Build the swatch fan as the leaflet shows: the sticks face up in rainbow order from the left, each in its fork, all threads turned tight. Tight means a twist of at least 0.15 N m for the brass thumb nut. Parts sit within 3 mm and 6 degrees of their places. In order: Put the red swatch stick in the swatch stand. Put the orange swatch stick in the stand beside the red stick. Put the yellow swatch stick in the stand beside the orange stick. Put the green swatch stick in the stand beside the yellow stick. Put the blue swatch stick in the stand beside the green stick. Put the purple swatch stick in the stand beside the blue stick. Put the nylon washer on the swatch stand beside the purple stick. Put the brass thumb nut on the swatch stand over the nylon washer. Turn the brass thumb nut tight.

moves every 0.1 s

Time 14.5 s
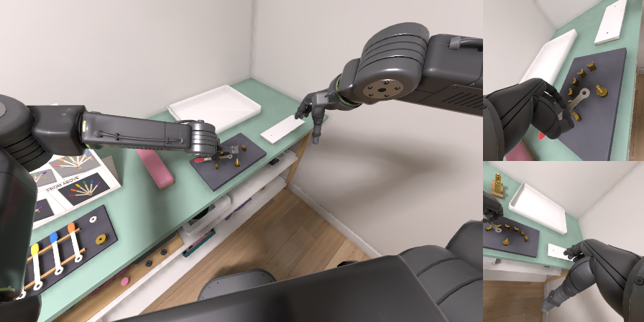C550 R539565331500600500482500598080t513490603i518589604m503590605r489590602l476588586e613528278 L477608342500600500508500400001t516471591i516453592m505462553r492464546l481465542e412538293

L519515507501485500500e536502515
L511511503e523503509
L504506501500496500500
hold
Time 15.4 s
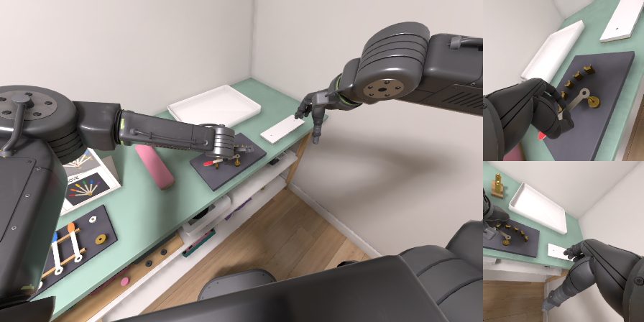C550 R539565331500600500481500598080t513490603i518589604m503590605r489590602l476588586e613528278 L483612344500600500521500402001t516471591i516453592m505462553r492464546l481465542e421539297

L497510502500502500500
L498510500t499494497
L499510499
L500509499
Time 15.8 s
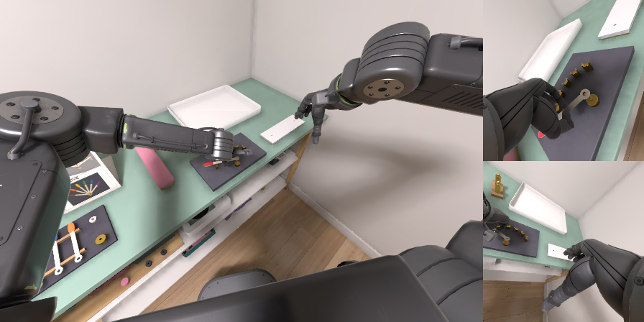C550 R539565331500600500481500598080t513490603i518589604m503590605r489590602l476588586e613528278 L482616345499600500520500402001t515471591i516453592m505462553r492464546l481465542e421541297

L499509499
L499509499
L499510499
L499510499
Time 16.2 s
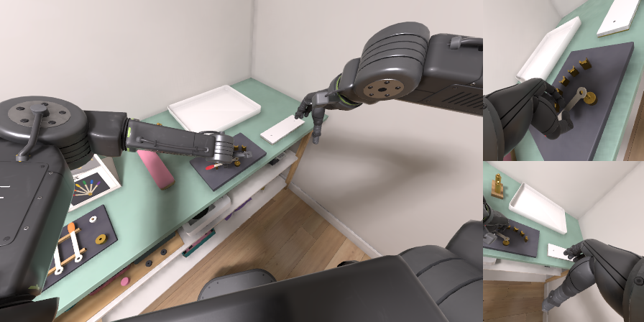C550 R539565331500600500481500598080t513490603i518589604m503590605r489590602l476588586e613528278 L482618345500600500520500402001t515471590i516453591m505462553r492464546l481465542e422543297

L499509499
Lt501496499
hold
hold
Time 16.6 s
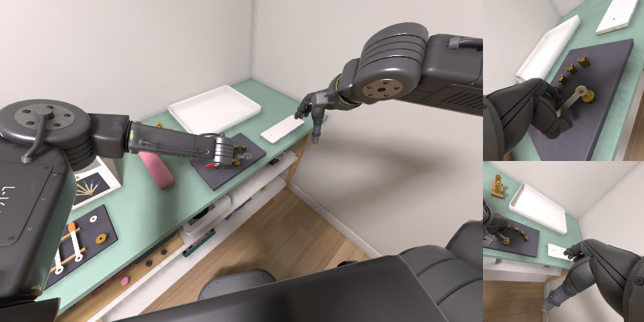C550 R539565332500600500481500598080t513490603i518589604m503590605r489590602l476588586e613528279 L482620345500600500520500402000t515469588i516455590m505462553r492464546l481465542e422545298

Lt500497500
Li500502500
hold
Lt500497499i500503499
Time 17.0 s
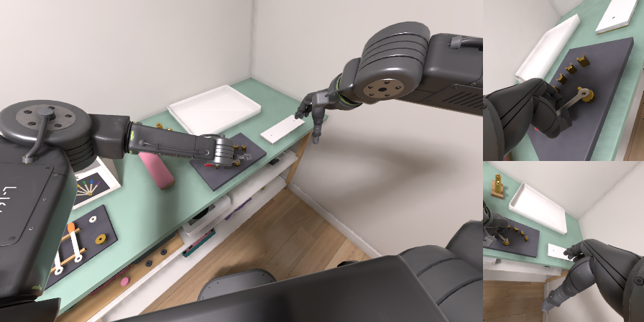C550 R539565331500600500481500598080t513490603i518589604m503590605r489590602l476588586e613528278 L482621345500600500520500402000t515468589i516456591m505462553r492464546l481465542e422545298

Lt500496499i500504499
L499499498i501504498
hold
L499499498t501496498i501504498
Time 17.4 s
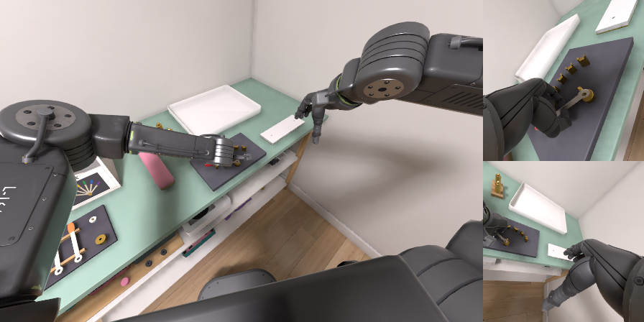C550 R539565331500600500481500598080t513490603i518589604m503590605r489590602l476588586e613528278 L482621345500600500520500402000t514467590i517457591m505463553r492464546l481465542e422544297

hold
hold
L499492499
L498483498e498488498
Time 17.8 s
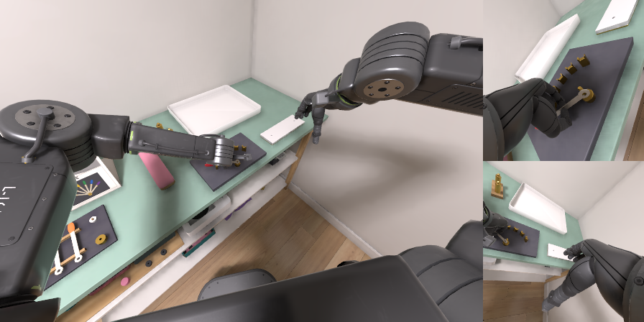C550 R539565331500600500481500598080t513490603i518589604m503590605r489590602l476588586e613528278 L482621345500600500520500402000t515467589i517457591m505463553r492464546l481465542e422544297

L492471494500502500500e490480494
L485465488499503501500e480475489
L472463479497506501500e467472481
L460465471496508502500e456472473
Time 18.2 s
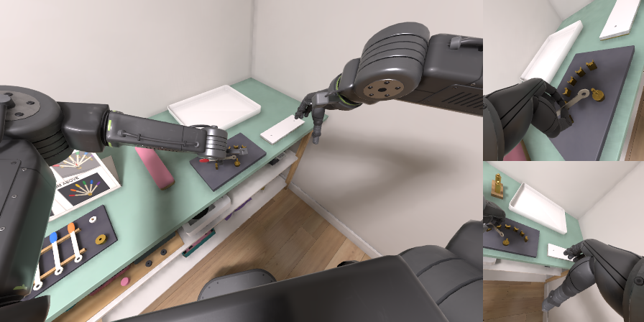C550 R539565331500600500481500598080t513490603i518589604m503590605r489590602l476588586e613528278 L478610341499600499517499401000t515467589i517457591m505463553r492464546l481465542e416537294

L451472465495509503500e449476466
L447479461495510503500e446482460
L445487459495510503500e446489455
L443493458495511503500e448495450
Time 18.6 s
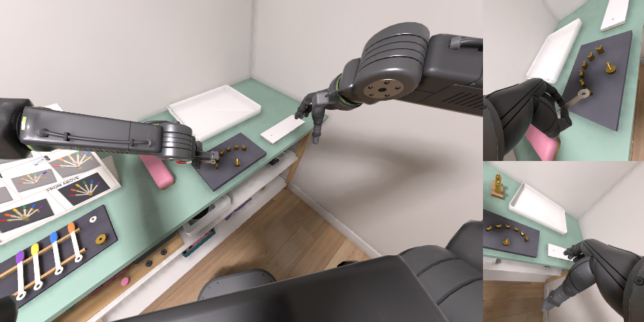C550 R539565331500600500481500598080t513490603i518589604m503590605r489590602l476588586e614528278 L461602329496600495505495400000t515467589i517457591m505463553r492464546l481465542e398530281

L442498457494511504500
L442500457494511504500
L443501458494511504500
L443500458494511504500e458522429
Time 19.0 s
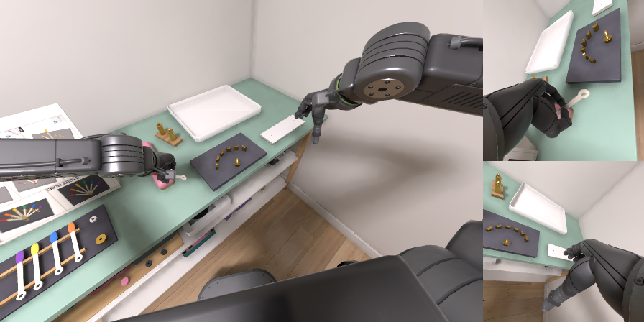C550 R539565331500600500481500598080t513490603i518589604m503590605r489590602l476588586e614528278 L441602315491599490493489401000t515467589i517457591m505463553r492464546l481465542e381531261

L444500458494511504500e462530423
L444500457494511504500e469539418
L444501457494511503500
L443501457494511504500
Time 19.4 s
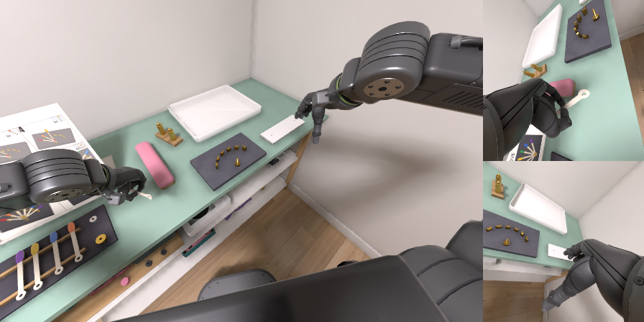C550 R539565332500600500481500598080t513490603i518589604m503590605r489590602l476588586e614528278 L425601303486598487482484403000t515467589i517457591m505463553r492464546l481465542e369543234

L443501458494511504500
L444500458494511504500
L444500458494511504500e513531433
L444501457494511504500e517519438
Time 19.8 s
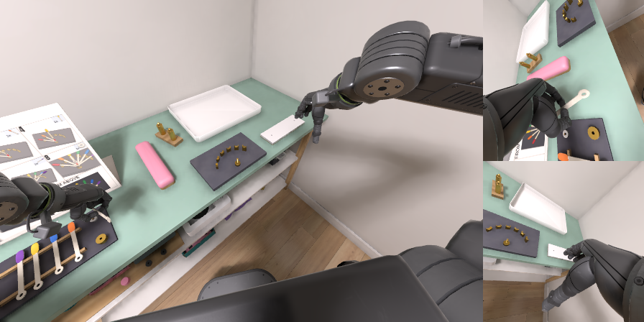C550 R539565332500600500481500598080t513490603i518589604m503590605r489590602l476588586e614528279 L406601289480597483471478407000t515467589i517457591m505463553r492464546l481465542e371557208

L443501457494511504500e519506446
L442500457494511504500e519496450
L442500457494511504500e518486458
L443500457495511504500e517477465
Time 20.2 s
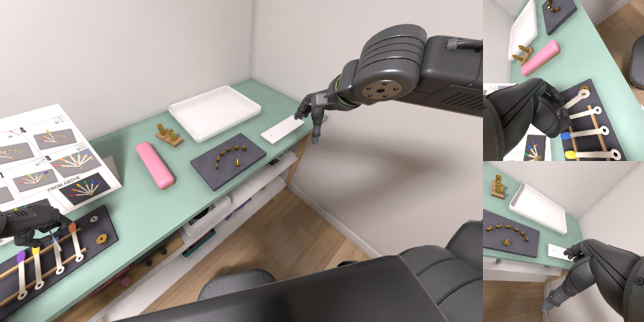C550 R539565332500600500481500598080t513490603i518589604m503590605r489590602l476588586e614528279 L384602274474594480458470414000t515467589i517457591m505463553r492464546l481465542e377558190

L444503458495510504500e515473470
L444508459495510505500e514468478
L447518460495510505500e511473484
L451528463495509504500
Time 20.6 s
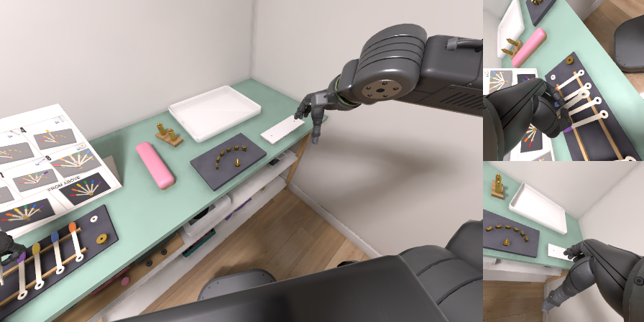C550 R539565332500600500481500598080t513490603i518589604m503590605r489590602l476588586e614528279 L365605260467592479450464421000t515467589i517457591m505463553r492464546l481465542e382549181

L458532468496508503500
L464532473496507503500
L475529480
L485526487498503502500
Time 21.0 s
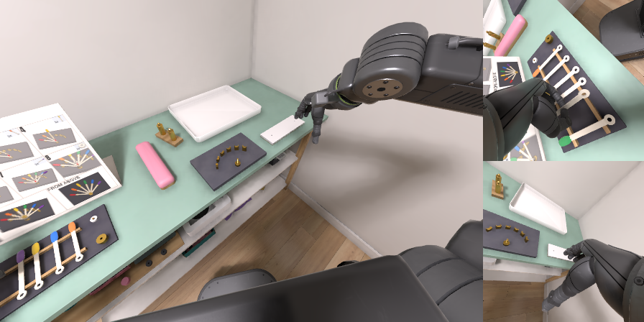C550 R539565332500600500481500598080t513490603i518589604m503590605r489590602l476588586e614528279 L352616251463590478444459428000t515467589i517457591m505463553r492464546l481465542e383547181

L494517493
L498508497
hold
hold
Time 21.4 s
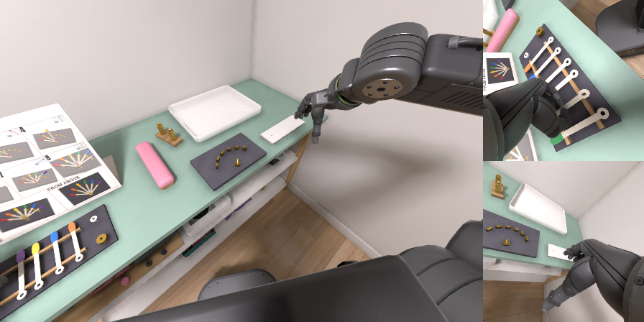C550 R539565332500600500481500598080t513490603i518589604m503590605r489590602l476588586e614528279 L350620249462590477444458429000t515467589i517457591m505462553r492464546l481465542e382547181

hold
hold
L501500500
L502500501
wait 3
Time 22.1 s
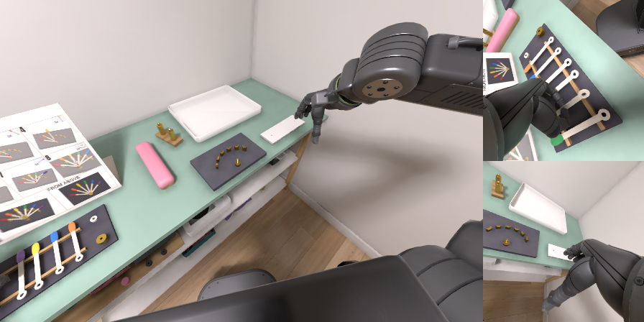C550 R539565332500600500481500598080t513490603i518589604m503590605r489590602l476588586e614528279 L350620249462590477444458429000t515467589i517457591m505463553r492464546l481465542e382547181

hold
L501503499
L501506499
L501509499
L501508500
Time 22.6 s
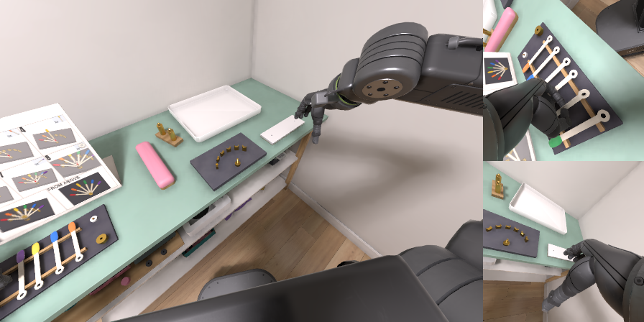C550 R539565332500600500481500598080t513490603i518589604m503590605r489590602l476588586e614528279 L350622249462590477444458429000t515467589i517457591m505463553r492464546l481465542e382547182

L501507500
L501505499
hold
L500501499
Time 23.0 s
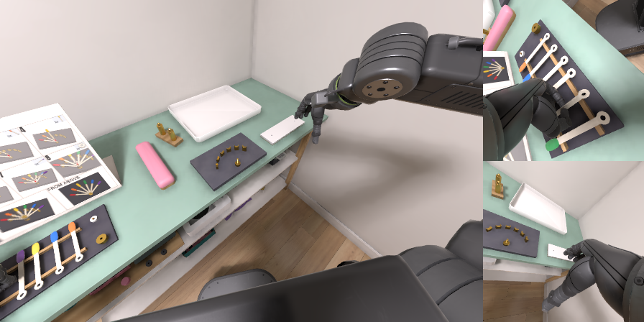C550 R539565332500600500481500598080t513490603i518589604m503590605r489590602l476588586e614528279 L350624249462590477444458429000t515467589i517457591m505463553r492464546l481465542e381548182

hold
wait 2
Lt501497499
Lt500499500i500501500
Lt500501500i500499500
